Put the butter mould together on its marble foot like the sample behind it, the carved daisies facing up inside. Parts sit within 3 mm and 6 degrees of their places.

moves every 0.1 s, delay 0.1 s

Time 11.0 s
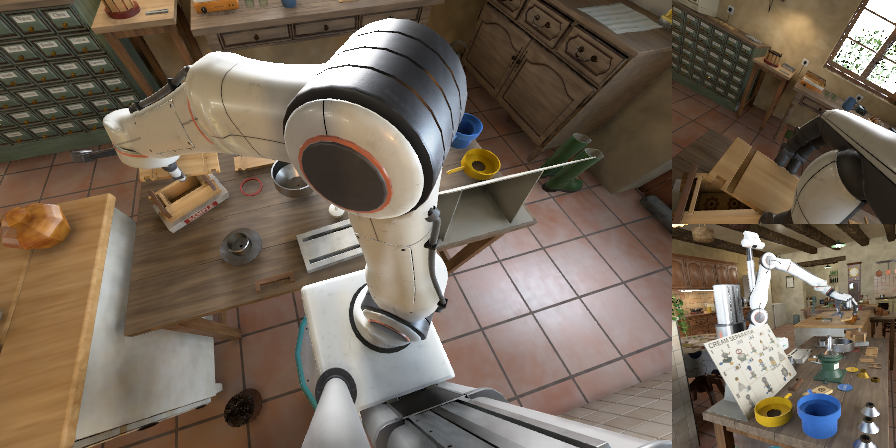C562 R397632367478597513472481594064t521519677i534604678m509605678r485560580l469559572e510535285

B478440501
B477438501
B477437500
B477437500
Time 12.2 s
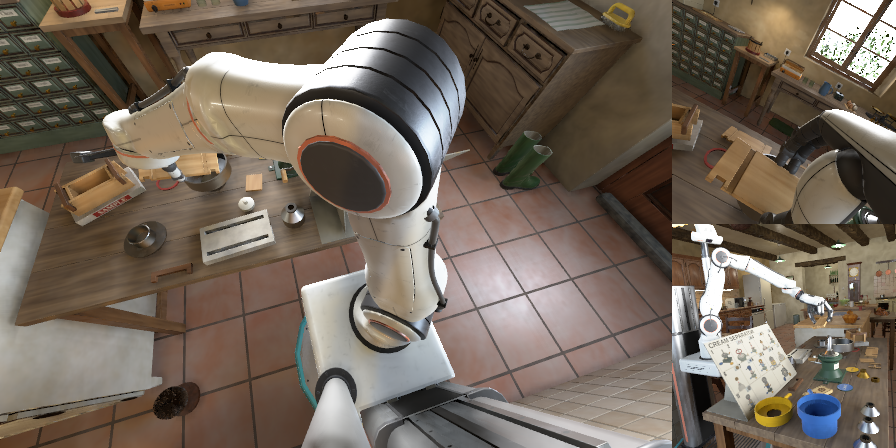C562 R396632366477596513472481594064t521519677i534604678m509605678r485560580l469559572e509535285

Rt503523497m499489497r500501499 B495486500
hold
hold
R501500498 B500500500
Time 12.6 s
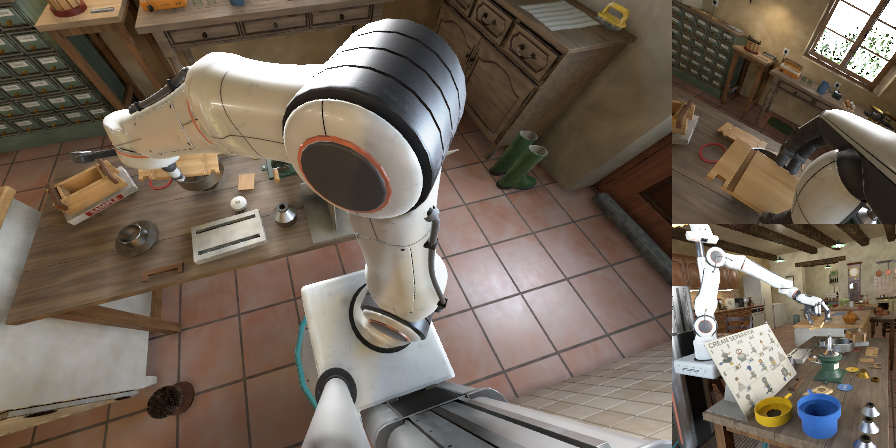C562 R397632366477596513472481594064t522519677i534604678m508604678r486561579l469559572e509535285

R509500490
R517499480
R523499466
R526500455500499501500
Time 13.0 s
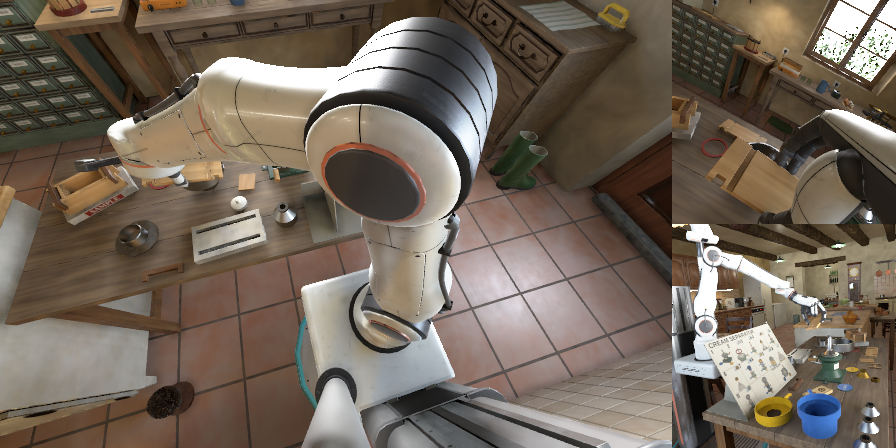C562 R403632358477596513473480594064t522519677i534604678m508604678r486561579l469559572e517533281

R528503451499498501500
R527510454497498500500t501523497m500490497
R521525461496498497500
R516540469495498493500
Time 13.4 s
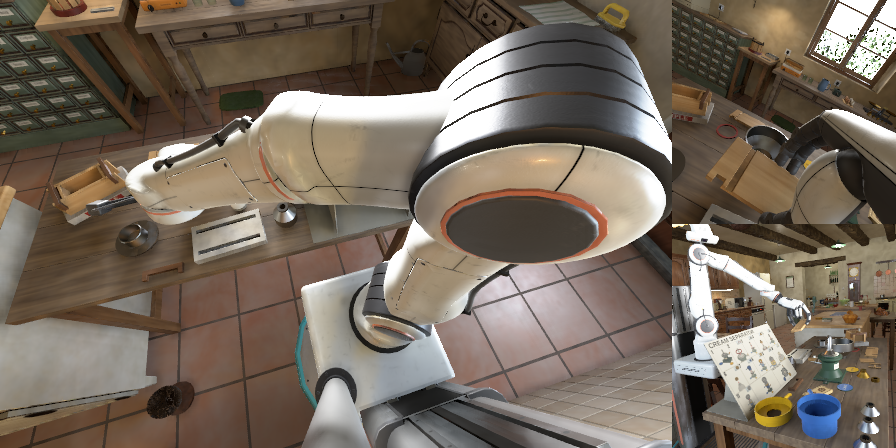C562 R414640337477597511470483594064t522519677i534604678m509604678r486561579l469559572e529532275

R512550476494498491500
R510553481494499490500
R508553485495499489500
R506551486496499489500
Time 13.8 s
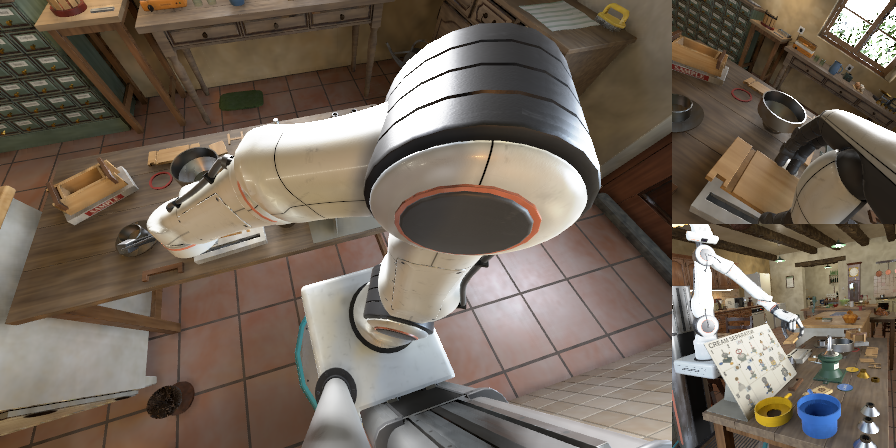C562 R418660329491599504467493594064t522519677i534604678m509604678r486561579l469559572e517533278

R505541490497499492500
R503526494498499495500t500523497
R502512497
R501503499499500499500
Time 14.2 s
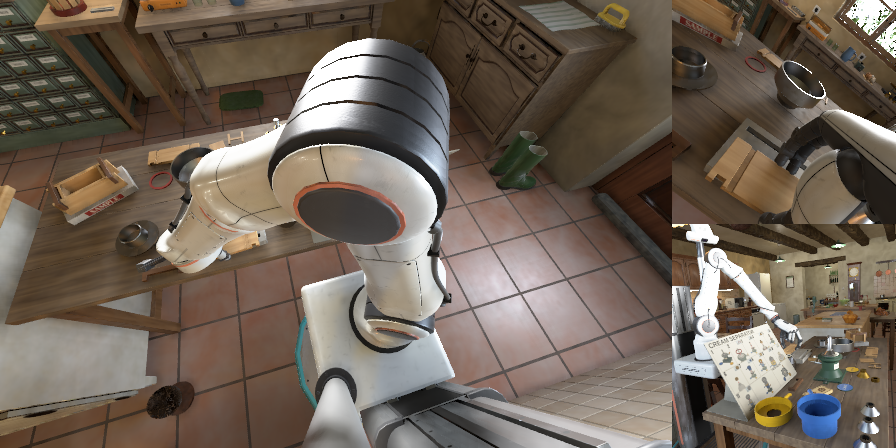C562 R420674326500600501466499594064t521519677i534604678m509604678r486561579l469559572e507535280

hold
R501498500
R502499500
R502504502500500501500
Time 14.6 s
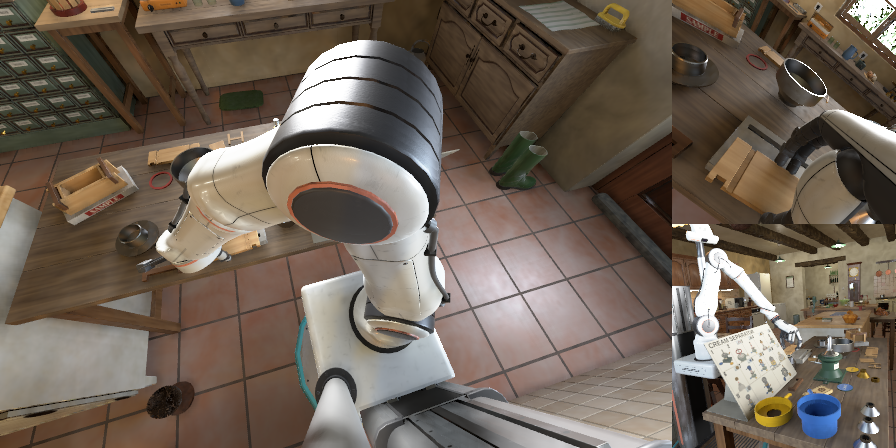C562 R420674326500600500466500594064t521519677i534604678m509604678r486561579l469559572e507535280

R501509503500501501500
R501510502
R501507501
R501504500
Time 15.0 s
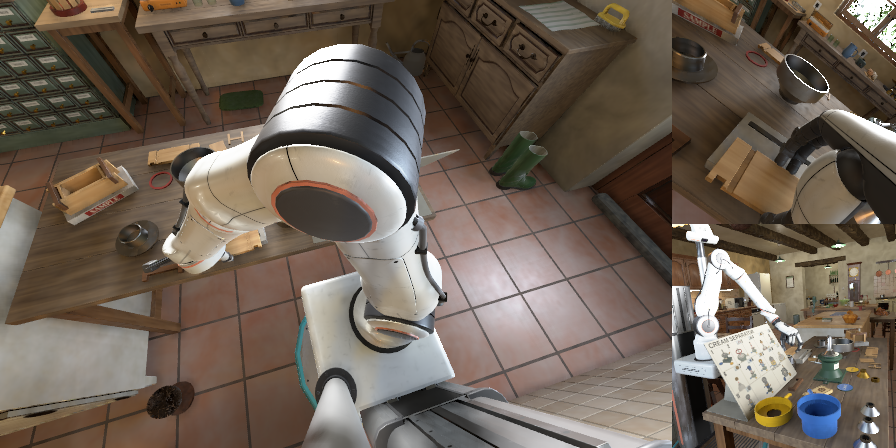C562 R420678326500600500467500594064t521519677i534604678m509604678r486561579l469559572e504536281

R501502500
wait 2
R501501500t500511499i500495499m500495498
Rt500499500i500499500m500499500
Ri500501500m500501500
Rt500499500i500502500m500502500
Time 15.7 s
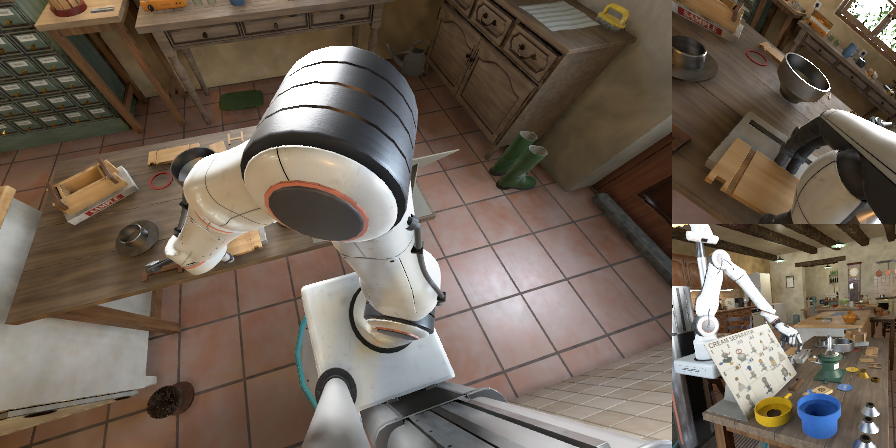C562 R420679327499600500467499594068t520516677i534605678m509605677r486561579l469559572e503537281

Rt500499500i500503500m500503500
Rt500498500i500504500m500503500
R501500500t501496500i500511500m500510501r500498505l501498504
Rt501499500i500512500m500511501l500498504
Rt501502500i500509500m500511501r500496506l501497508
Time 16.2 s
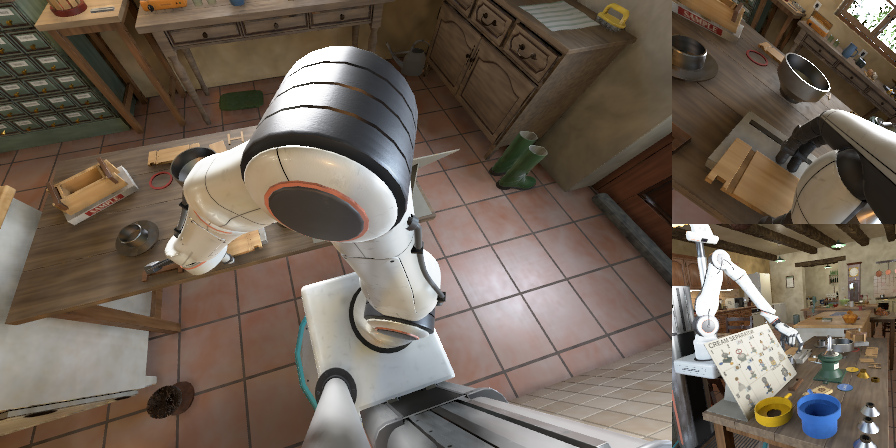C562 R420679326499600501467499594080t521513677i534615678m509613677r486559584l469557575e503537281

Rt500504500i500501500r500498507l500499505
Rt500504500i500498500r500499506l500500504
Ri500497500r500501505l501500502
Rr500500503l501500502
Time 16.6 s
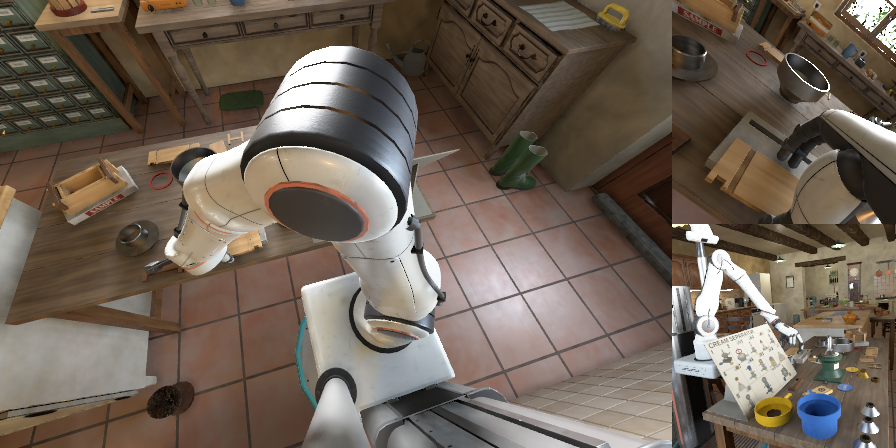C562 R420679326499600501467499594079t521517677i534616678m509617678r486557591l469556581e503537281

Rr500500503l501500502
Rm500502500l500500502
R501493500t500506500i500494500m500496500l501499502
R501479500t500511500i500489500m500489500
R501466500499494501500t500499500i500488500m500488500
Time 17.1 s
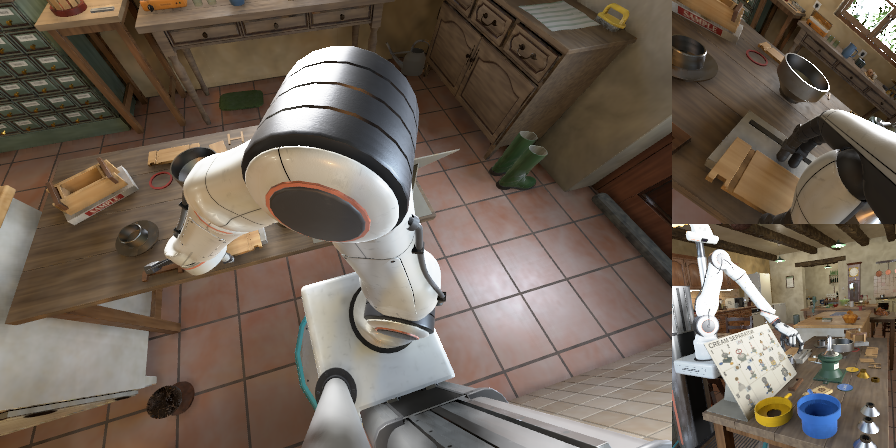C562 R421676326500600501467499594072t521520677i534611678m509616678r486557594l470556584e506536280

R502460499498485501500t500495500i500495500m500488500
R503466499498479500500i500496500m500495500
R502479498499476499500m500496500
R500491498500477498500t500507500m500500499r500500499l500500499
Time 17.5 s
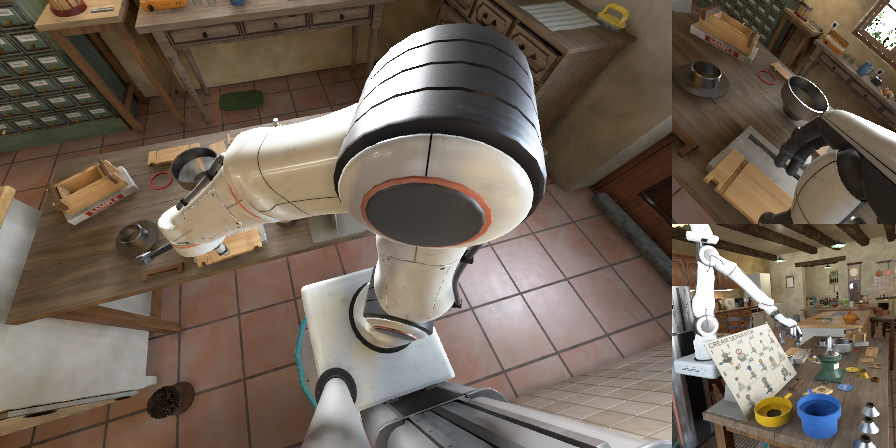C562 R421662326499600498445501584063t521518677i534602678m509602678r486557594l470555585e521532278

R500497498501479497500t500504500m500498500l500501500
R501499498502480496500t500508500l500500501
R502499498502481497500t500506500m500499501l500500501
R501499498503482497500t500506500
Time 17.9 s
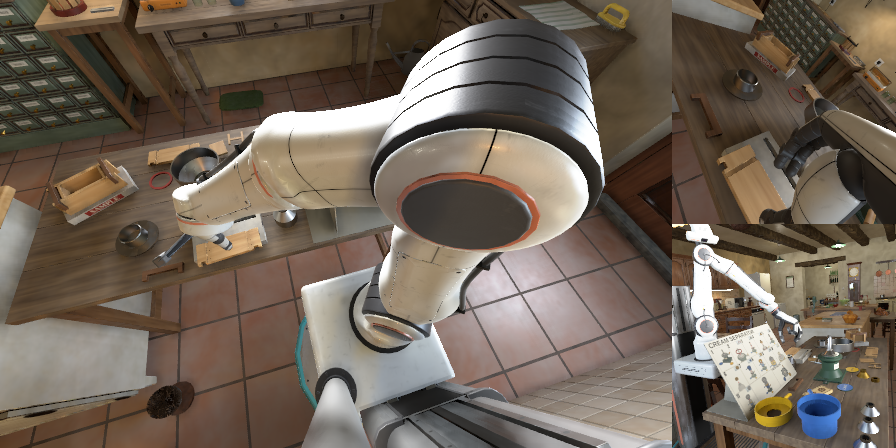C562 R421661325505600501421503562055t521525677i534601678m509601678r486557593l470556585e523532278

R501500498504483497500t500505500
R501500497504484497500t500504499i500498500m500498499l501500499
R502500497504484497500t500511498i499494499m500495498r500501497l501501497
R502499497504484496500t500501500i499500500m500499500r500500501l501500500
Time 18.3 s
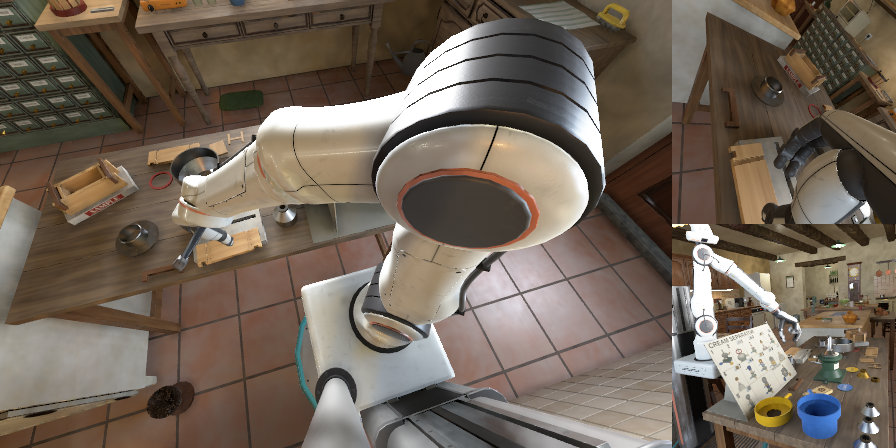C562 R421661324509599509408504539047t522532676i534600678m509599677r486557593l470556584e524532278

R501500497504484496500t500505500i500499500m500499500r500500499l500500499
R501500497504484496500t500496501i501503501m500503501r500500502l500499502
R501500497504484496500l500500501
R502500497503483496500
